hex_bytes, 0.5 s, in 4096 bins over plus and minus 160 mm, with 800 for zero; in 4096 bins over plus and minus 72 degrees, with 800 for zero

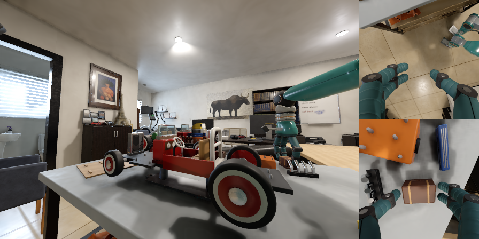R 423 121 477, 0 100 0, 27 0 96, 69, tips 0 -44 145, 12 43 147, -12 43 147. L -386 -63 155, 0 100 0, 63 0 -78, 39, tips 0 29 145, 12 -28 147, -12 -28 146. Base. Camera 154, 0 -7 100, 100 0 0

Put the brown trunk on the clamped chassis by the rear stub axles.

7FD7FE81C8008008008B48008568038007A58018007A8801800800800800800800AF1800800800800800800800800800800800800
